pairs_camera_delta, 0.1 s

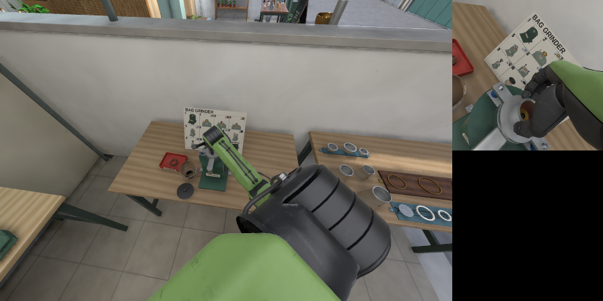R -81 -13 801, 5 60 79, -26 -76 59, 43, tips 15 16 124, 24 71 125, 6 77 126, -10 43 55. Base. Head -40 53. Camera 893, 0 -60 -80

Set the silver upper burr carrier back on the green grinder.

position x=+0 y=-2 z=-2 rotation rx=-0.1 ry=-0.1 rz=+0.0 grip=+7 thumb thumb_x=+0 thumb_y=-4 thumb_z=-1 index index_x=+0 index_y=+6 index_z=+0 middle middle_x=+0 middle_y=+5 middle_z=-1 ring ring_x=+0 ring_y=+0 ring_z=+1 | base forward=+0 left=+0 turn_left=+0.0 | head pan=+0.2 tilt=+0.0
